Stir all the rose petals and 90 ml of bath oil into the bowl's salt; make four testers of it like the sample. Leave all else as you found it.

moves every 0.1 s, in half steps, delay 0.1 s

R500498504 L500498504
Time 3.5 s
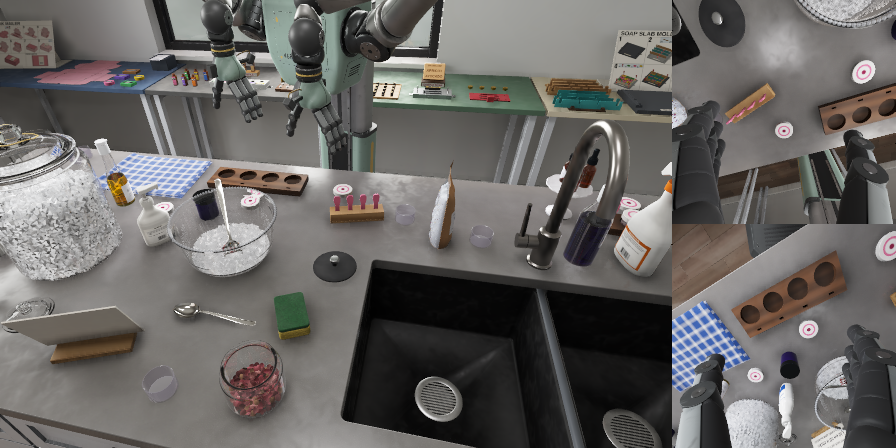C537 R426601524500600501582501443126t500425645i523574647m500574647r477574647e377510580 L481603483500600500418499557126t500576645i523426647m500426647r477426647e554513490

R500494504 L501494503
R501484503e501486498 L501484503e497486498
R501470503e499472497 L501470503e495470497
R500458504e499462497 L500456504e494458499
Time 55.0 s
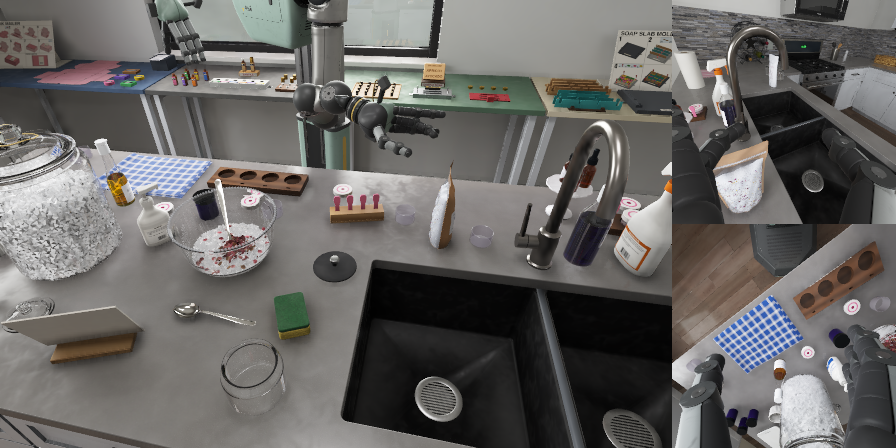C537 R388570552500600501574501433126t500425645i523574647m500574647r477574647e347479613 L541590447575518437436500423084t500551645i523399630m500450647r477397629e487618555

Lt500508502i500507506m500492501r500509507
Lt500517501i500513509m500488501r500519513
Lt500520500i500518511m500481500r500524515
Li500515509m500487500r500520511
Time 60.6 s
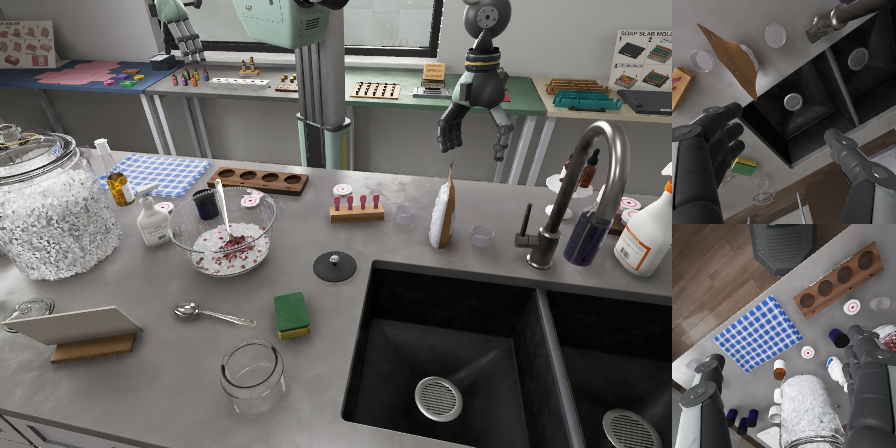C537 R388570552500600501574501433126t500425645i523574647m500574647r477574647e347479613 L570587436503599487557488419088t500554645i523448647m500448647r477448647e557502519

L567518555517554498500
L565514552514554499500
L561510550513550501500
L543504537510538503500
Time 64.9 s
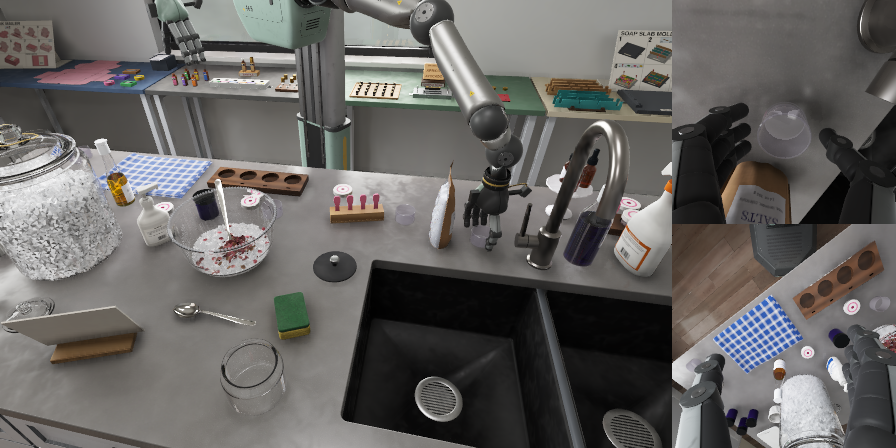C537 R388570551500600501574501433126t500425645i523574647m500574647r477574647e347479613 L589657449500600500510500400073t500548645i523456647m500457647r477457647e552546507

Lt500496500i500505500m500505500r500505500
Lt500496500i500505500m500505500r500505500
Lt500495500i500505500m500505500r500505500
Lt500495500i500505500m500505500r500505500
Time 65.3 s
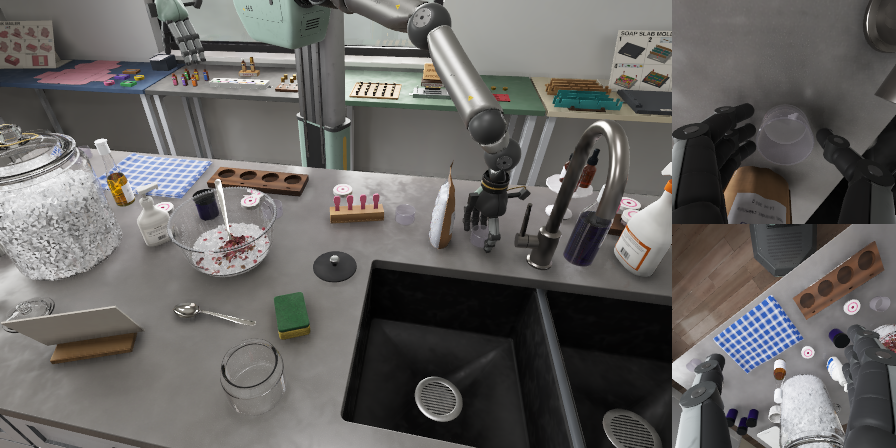C537 R388570552500600501574501433126t500425645i523574647m500574647r477574647e347479613 L589657449500600500510500400063t500544645i523462647m500463647r477463647e552547507

Lt500495500i500505500m500505500r500505500
Lt500495500i500505500m500505500r500505500
Lt500495500i500505500m500505500r500505500
Lt500495500i500505500m500505500r500505500
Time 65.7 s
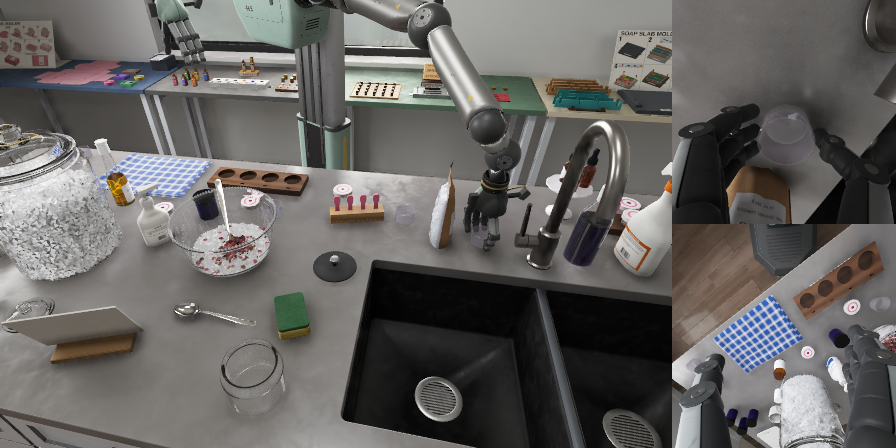C537 R388570552500600501574501433126t500425645i523574647m500574647r477574647e347479613 L589657449500600500510500400053t500539645i523467647m500468647r477468647e552547507

Lt500500501i500506500m500501500r500505500
Lt500501500i500506500r500505500
Li500506500r500505500
Li500506500r500505500
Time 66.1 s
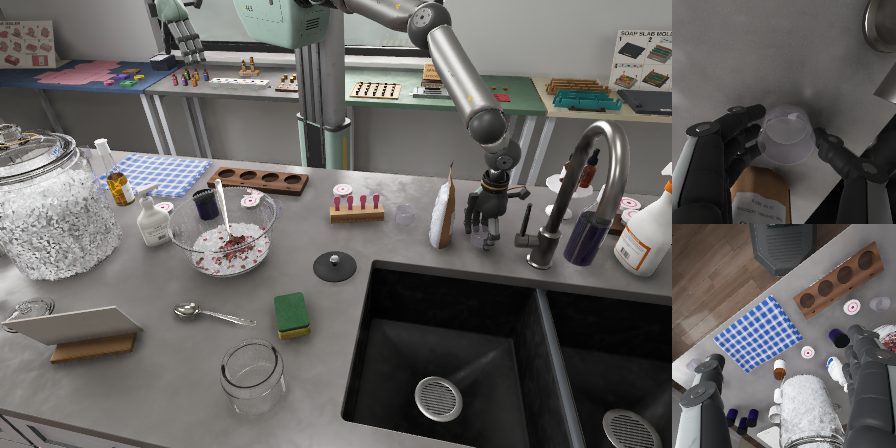C537 R388570552500600501574501433126t500425645i523574647m500574647r477574647e347479613 L589657449500600500510500400053t500539645i523474647m500468647r477474647e552547507

L500494504i500506500r500505500
L500480504i500506500r500505500
L499462506i500506500r500505500
L501434510i500501500r500505500
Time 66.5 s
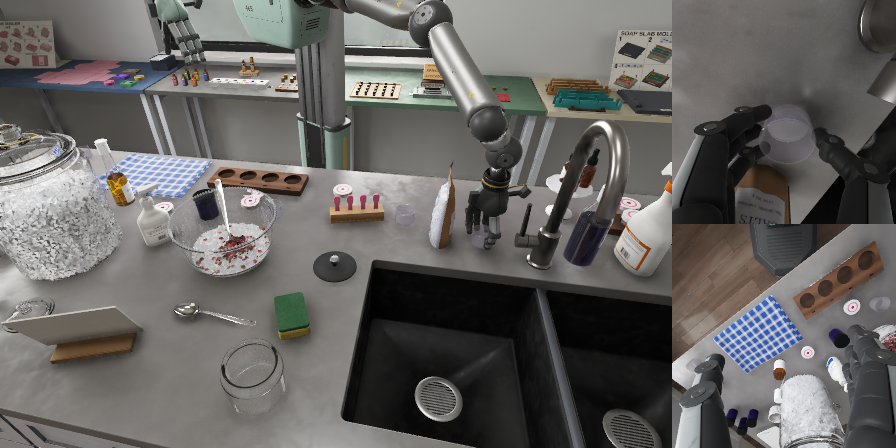C537 R388570551500600501574501433126t500425645i523574647m500574647r477574647e347479613 L589654449500600500509500400053t500540645i523479647m500469647r477480647e553543508

L504410514i500500499r500506500
L508396518i500503499m500501500r500501500e520412521
L510392522t500494500i500506499m500503500r500502499e521414531
L512388523t500490499i500507498m500505499r500503498e514418531
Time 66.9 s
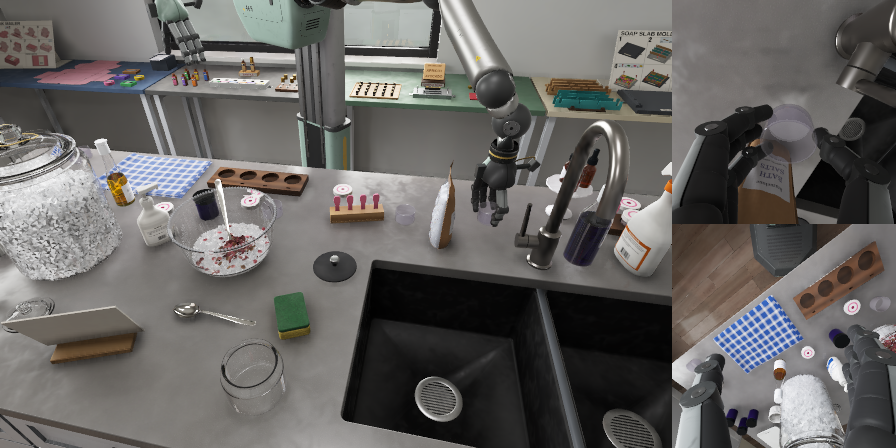C537 R388570552500600501574501433126t500425645i523574647m500574647r477574647e347479613 L591633452500600500510500400053t500540645i523480647m500470647r477481647e558522513

L515388525500500500500t500487498i500507498m500506499r500505498e508422530
L517396531500498496500e506428534
L522402538502494489500i500508498r500506498e500428535
L528414551504490481500
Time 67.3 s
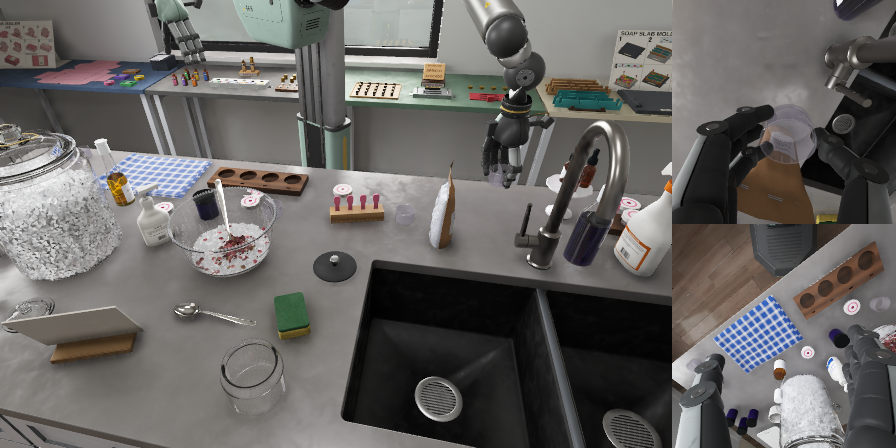C537 R388570551500600501574501433126t500425645i523574647m500574647r477574647e347479613 L594613457503600500511499401050t500538645i523481647m500471647r477482647e560508519

L534424564503486474500m500505499
L541432573503482467500
L546436580504478461500
L545440582505478459500
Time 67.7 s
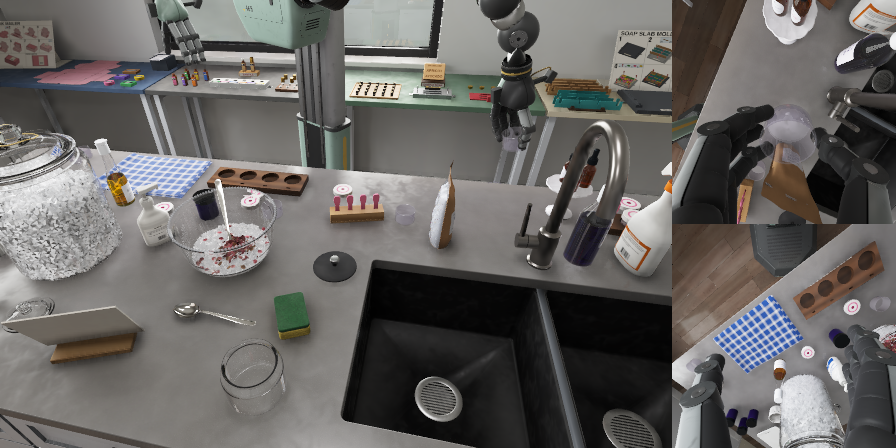C537 R388570552500600501574501433126t500425645i523574647m500574647r477574647e347479613 L604595474528596505525497403050t500538645i523480647m500471647r477483646e558489531

L546440580505478459500
L547440578504478461500
L546440580504478461500
L548442581505478459500e483474509
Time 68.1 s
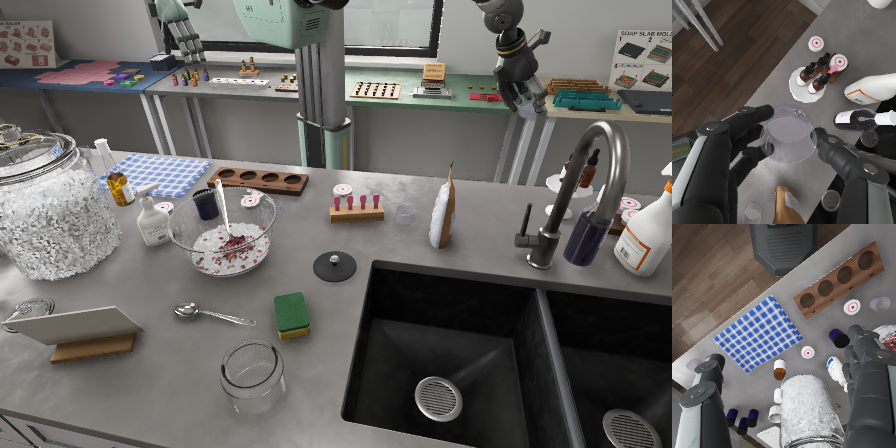C537 R388570551500600501574501433126t500425645i523574647m500574647r477574647e347479613 L614582491553583515540491409049t500538645i523480647m500471646r477483646e554479536

L548442581505478459500
L547444578504480461500
L542448571504482465500
L530462555502484473500
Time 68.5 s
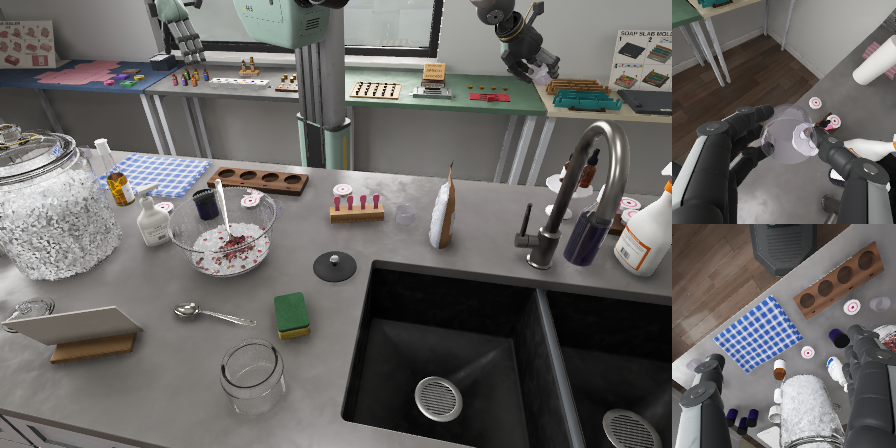C537 R388570552500600501574501433126t500425645i523574647m500574647r477574647e347479613 L625570508571564527550481416049t500538645i523480647m500471646r477483646e550475537

L519476534501490482500
L510486518
L502494508502498497500
hold
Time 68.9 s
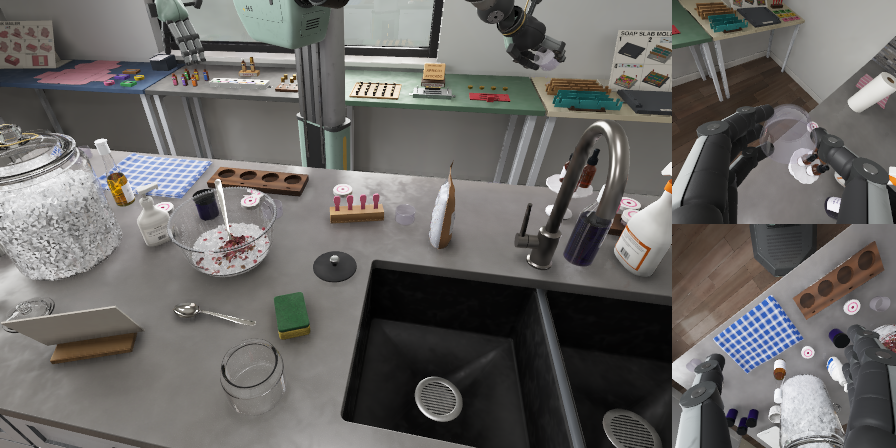C537 R388570552500600501574501433126t500425645i523574647m500574647r477574647e347479613 L628567512575558532552477418049t500538645i523480647m500471646r477483646e549474536

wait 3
L501500503
Lr500504499
hold
hold
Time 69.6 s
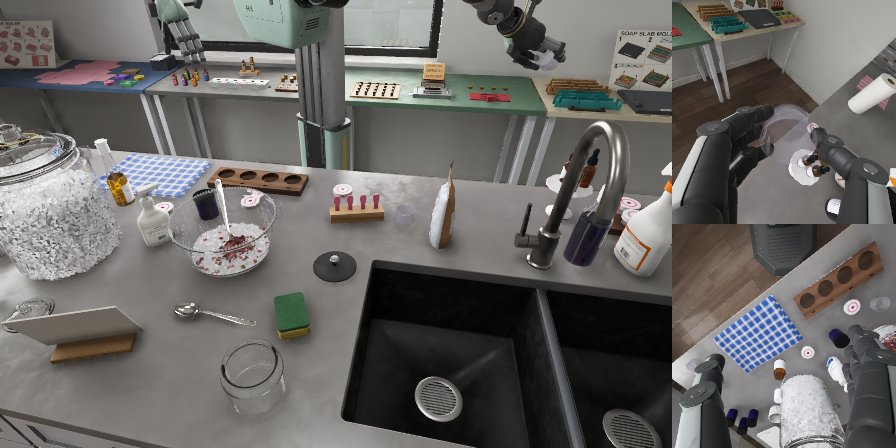C537 R388570552500600501574501433126t500425645i523574647m500574647r477574647e347479613 L628567512575558532552477418049t500538645i523480647m500471646r477483646e549475535

B503498503
B512491513
B524483526
B535476538
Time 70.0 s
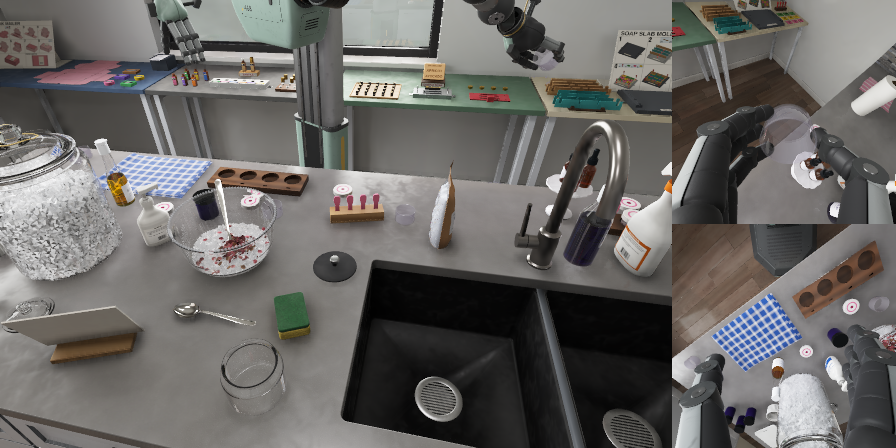C537 R387569549499600501576501435126t500425645i523574647m500574647r477574647e345479611 L628568516574558534555478419049t500538645i523480647m500471646r477483646e548475536

B543471545
L486494496 B547469548
B546470547
B541473544
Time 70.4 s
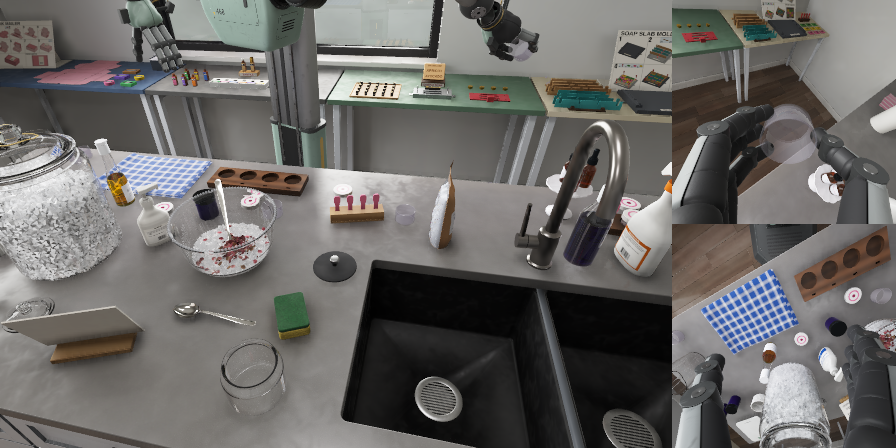C537 R371570531500600501585500447126t500425645i523574647m500574647r477574647e322479584 L615566535568557545566477429049t500538645i523480647m500471646r477483646e535475544

L511506504499500502500 B531479535
B519487522
L510502511 B507495508
hold
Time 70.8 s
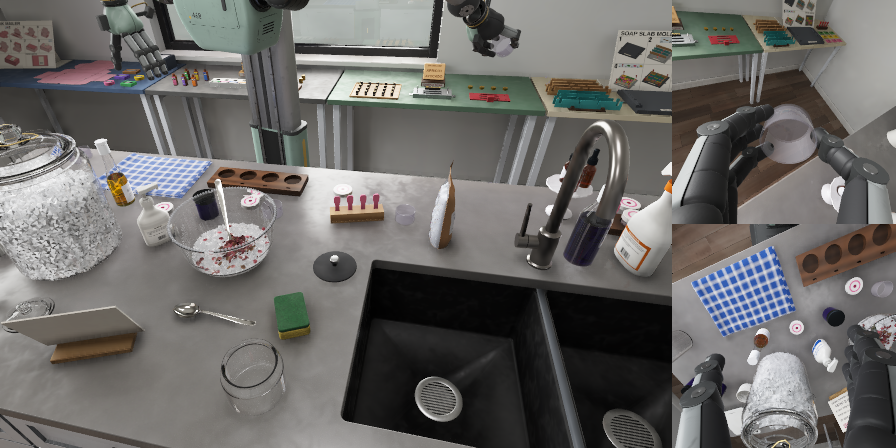C537 R368570521500600501588501453126t500425645i523574647m500574647r477574647e314479571 L610567544565558550571477434049t500538645i523480647m500471646r477483646e530475548

hold
hold
hold
hold
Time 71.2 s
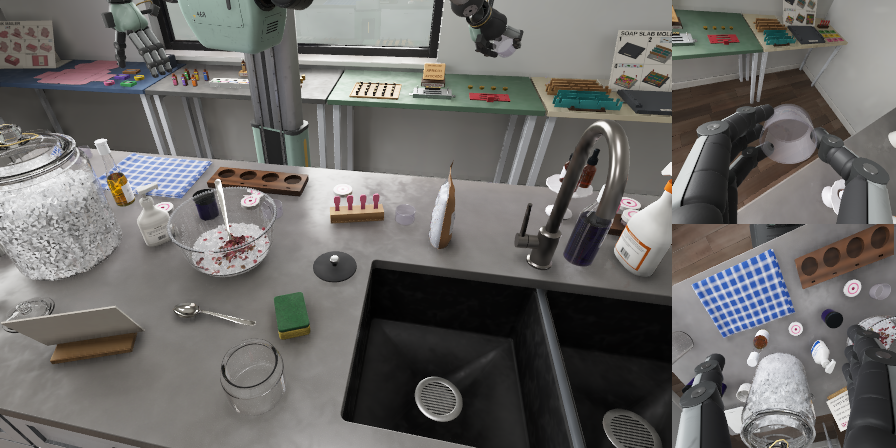C537 R370570523499600501588501453126t500425645i523574647m500574647r477574647e314479571 L612568545564558549571477434049t500538645i523480647m500471646r477483646e530475547

hold
hold
hold
hold
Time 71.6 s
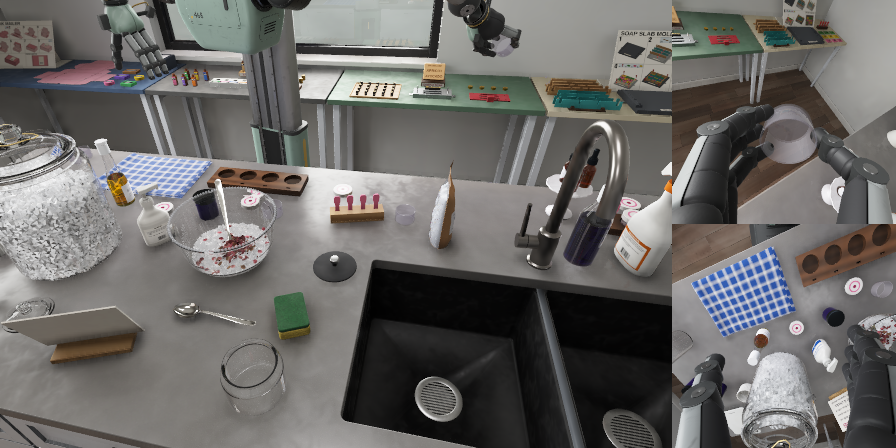C537 R369570522500600501588501453126t500425645i523574647m500574647r477574647e314479571 L611567544565558549571477434049t500538645i523480647m500471646r477483646e530475547

L494508499494496503500
L483520490484492507500
L473536479472486512500
R496500502 L463552472463478516500
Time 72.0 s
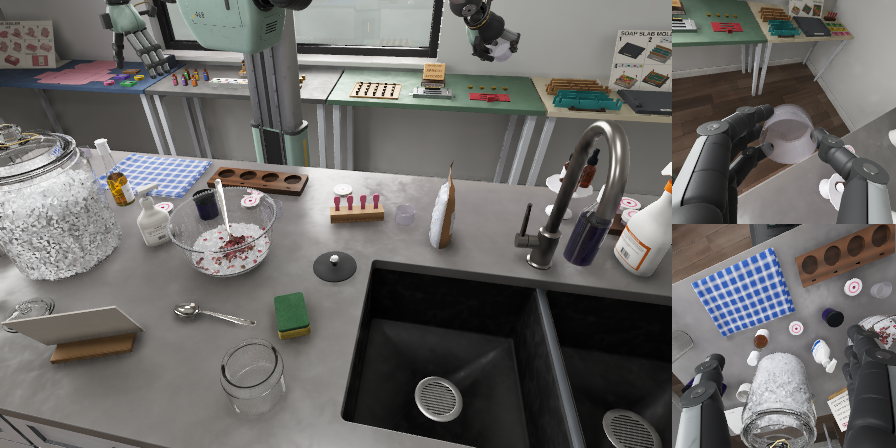C537 R369570522500600501588501453126t500425645i523574647m500574647r477574647e314479571 L608572541558567546576474441049t500538645i523480647m500471646r477483646e531475550

L456558465458474520500
L449558456455472525500
L446550450456472528500
L443544443458472529500
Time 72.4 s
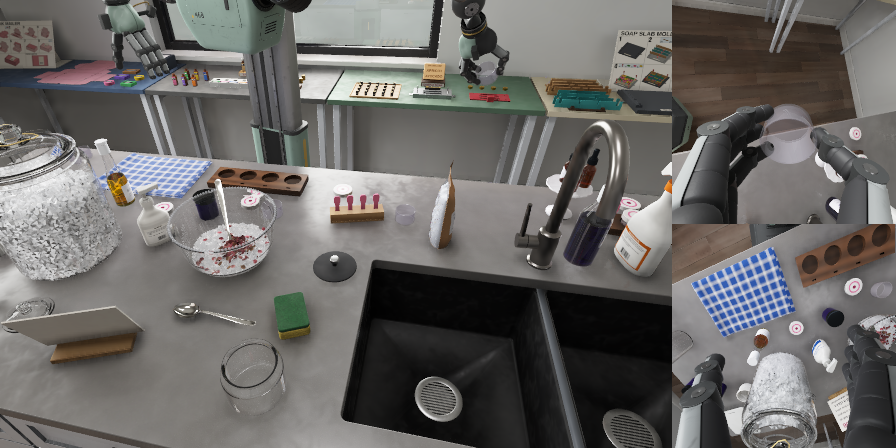C537 R369570522500600501588501453126t500425645i523574647m500574647r477574647e314479571 L597585531537588531591474467049t500538645i523480647m500471646r477483646e536480559

L438538440460472530500
L436532439461470531500
L434526438463470532500
L431520436464470534500e529550542
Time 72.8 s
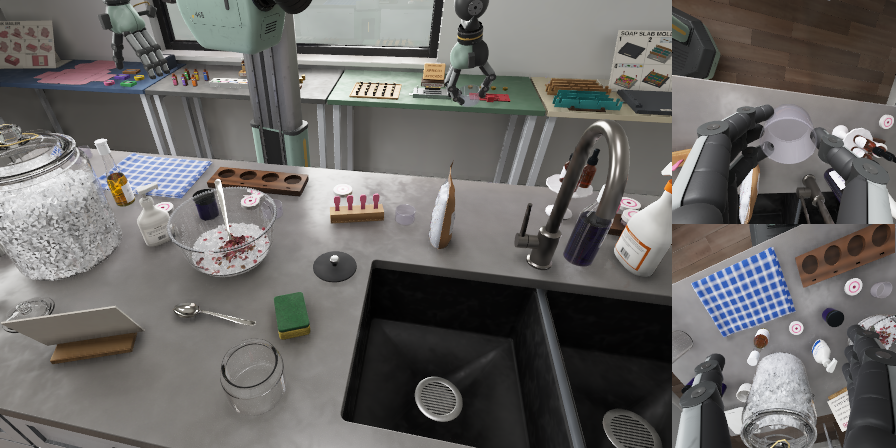C537 R369570522500600501588501453126t500425645i523574647m500574647r477574647e314479571 L582593516510599508599490495049t500538645i523480647m500471646r477483646e541487568

L431510436467470536500
L428504437469470537500
L422500436472470539500
L418498438474470540500
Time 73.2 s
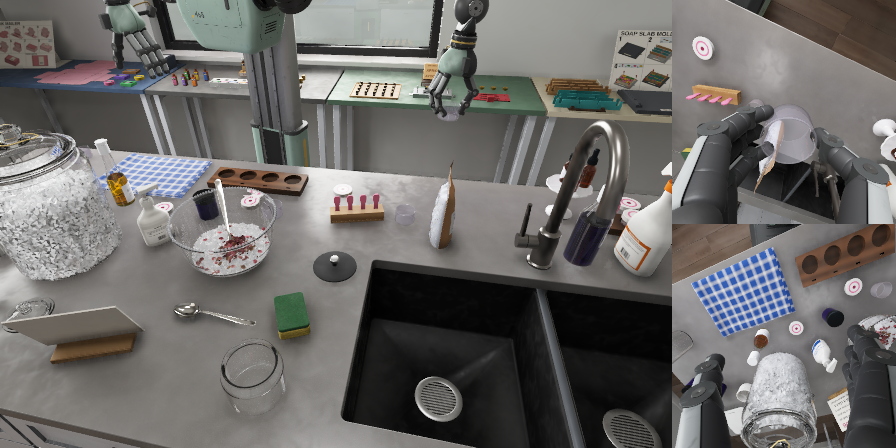C537 R369570522500600501588501453126t500425645i523574647m500574647r477574647e314479571 L566595501483597484597520516049t500538645i523480647m500471646r477483646e547498576

L414494441478470542500
L412490444483470545500
L408490447490470545500r500503500e518578517
L405494449494470543500
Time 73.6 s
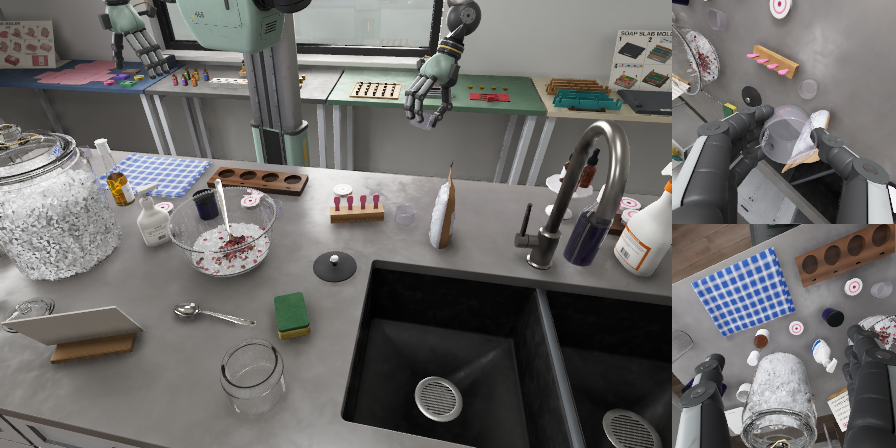C537 R369570522500600501588501453126t500425645i523574647m500574647r477574647e314479571 L549594489461586467581549531049t500538645i523480647m500471646r477483646e550509581

L401502456502470540500
L398508461511470537500
L397514466517472531500
L394520471522474527500
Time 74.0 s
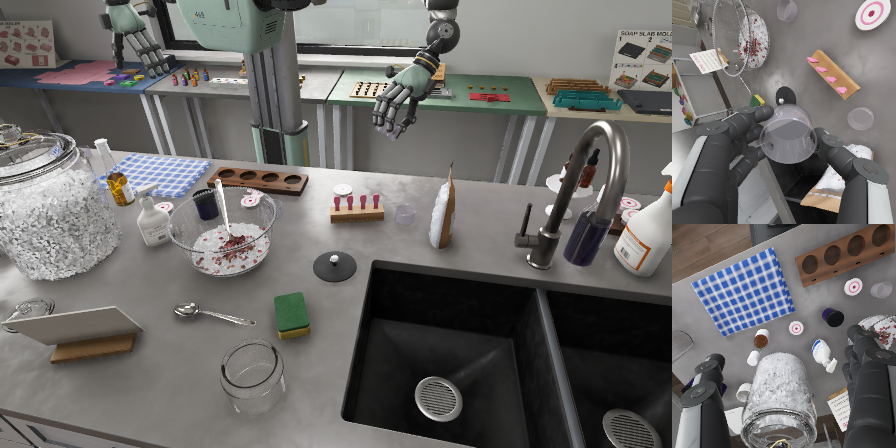C537 R369570522500600501588501453126t500425645i523574647m500574647r477574647e314479571 L524596477445573459552568551049t500538645i523480647m500471647r477483647e553528581

L395528478529474522500e506544457
L396534483533474515500e506536446
L400540493535476507500e505520436
L404548502538476499500e502508425
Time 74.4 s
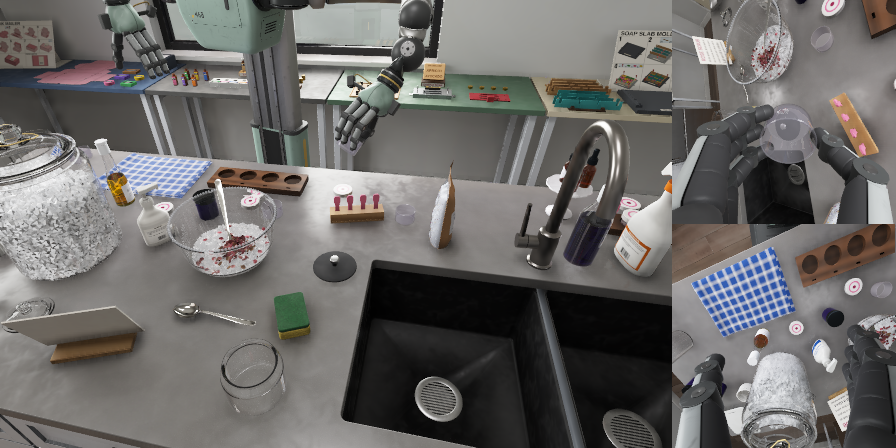C537 R369570522500600501588501453126t500425645i523574647m500574647r477574647e314479571 L501604472443575467532558575049t500538645i523480647m500471647r477483647e554535569

L408554511541478489500e498500404
L411558517543480479500e489492380
L420560525540482468500e477490369
L432558530535486460500
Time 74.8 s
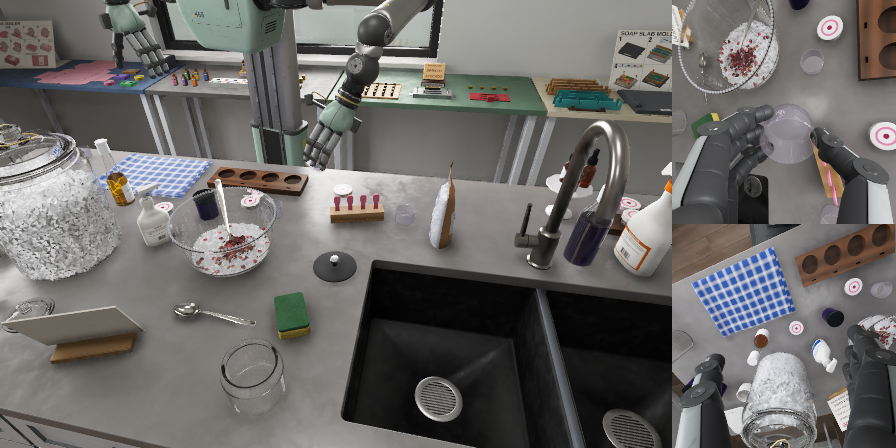C537 R369570522500600501588501453126t500425645i523574647m500574647r477574647e314479571 L482617475458590485524526593049t500538645i523480647m500471647r477483647e551534545

L442550528526492452500
L448544525518496450500
L461548519509498457500
L472556512503500467500
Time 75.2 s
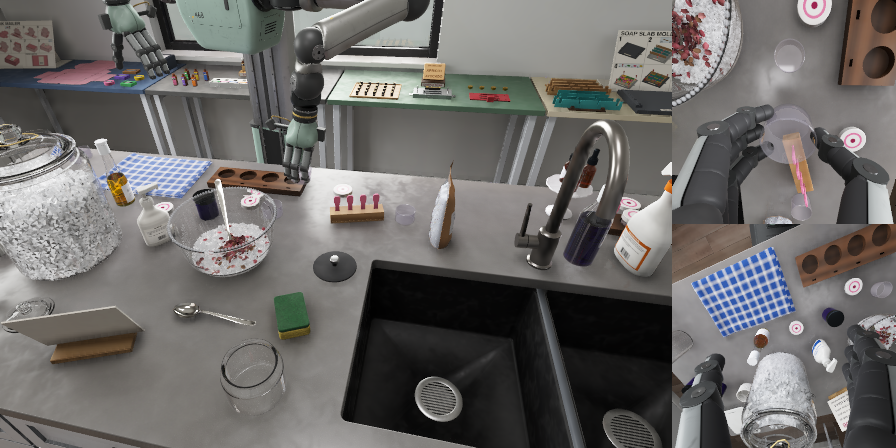C537 R369570522500600501588501453126t500425645i523574647m500574647r477574647e314479571 L471629480492600499525503597049t500538645i523480647m500471647r477483647e537534514

L485572510501500482500
L496582507
L501578505
L500566504
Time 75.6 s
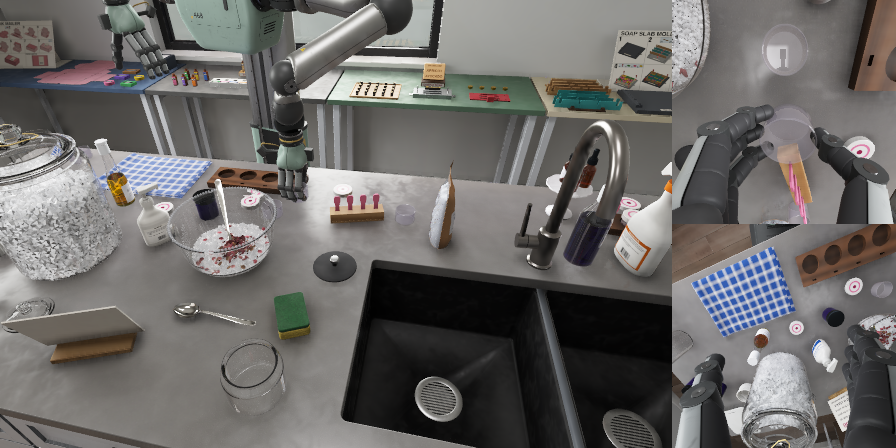C537 R369570522500600501588501453126t500425645i523574647m500574647r477574647e314479571 L470646481500600500525500597049t500538645i523480647m500471647r477483647e528539505

L498552503e480514483
L498540503e481506484
L496530502e487510490
L501522503e493512496
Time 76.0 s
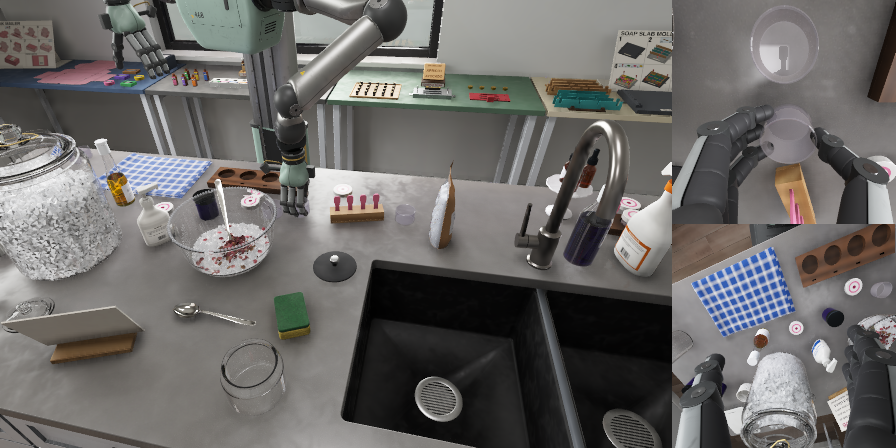C537 R369570522500600501588501453126t500425645i523574647m500574647r477574647e314479571 L469657481500600500525500597049t500538645i523480647m500471647r477483647e525542502

L501516503
L501508503
hold
hold
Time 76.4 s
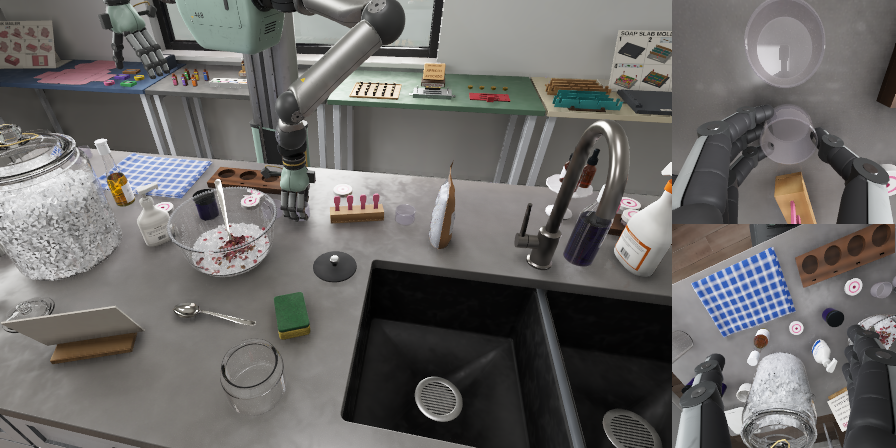C537 R369570522500600501588501453126t500425645i523574647m500574647r477574647e314479571 L470659481500600499525501597049t500538645i523480647m500471646r477483647e525542502

hold
hold
hold
hold
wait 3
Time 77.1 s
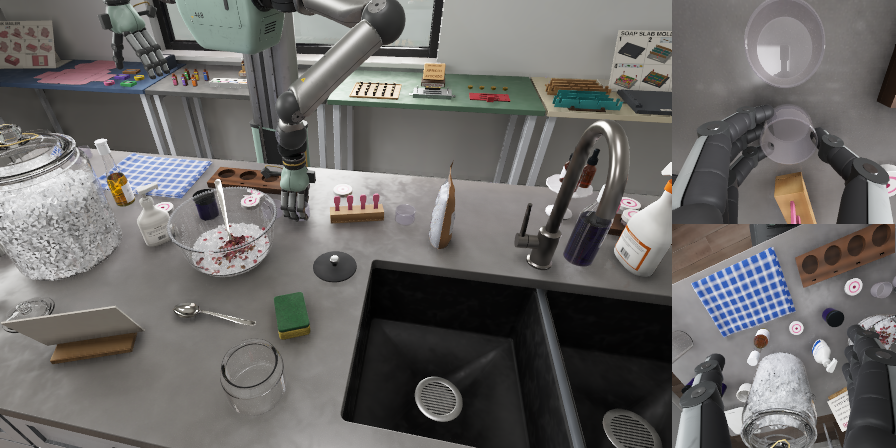C537 R369570522500600501588501453126t500425645i523574647m500574647r477574647e314479571 L470659481500600499525501597049t500538645i523481647m500471646r477483647e525542502

hold
hold
Lr500504499
Lt500495499i500504499m500502499r500502499
Lt500501500i500500501m500500501r500499500
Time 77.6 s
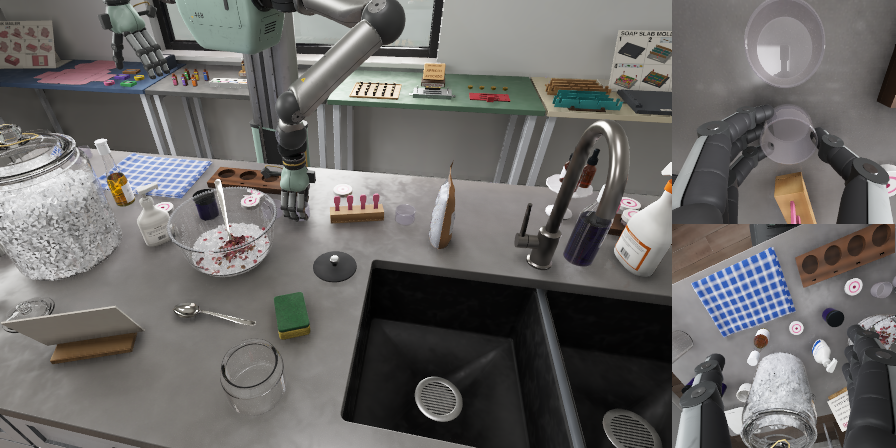C537 R369570522500600501588501453126t500425645i523574647m500574647r477574647e314479571 L470659481500600499525501597049t500538645i523481647m500471646r477483647e525542502

Li500499500m500499500
Li500499500m500499500
Lt500501500i500499499m500499499r500498500
L498494503i500498500m500498500r500498500
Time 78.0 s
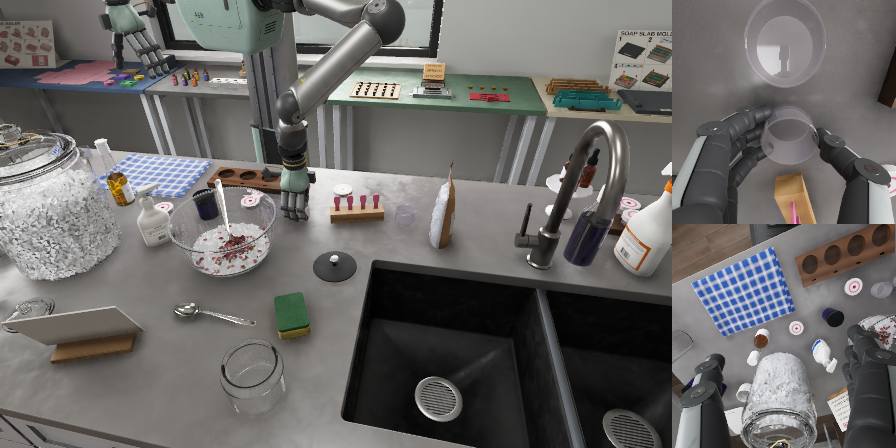C537 R369570522500600501588501453126t500425645i523574647m500574647r477574647e314479571 L470659481500600500525500597052t500540645i523479647m500470646r477482647e525543502

L498482503t500505500i500494500m500495500r500493500
L498466503t500508500i500486499m500491500r500485500
L496446511501500503500t500511500i500482499m500489500r500481500
L489434523500500507500t500512500i500480499m500488500r500479500
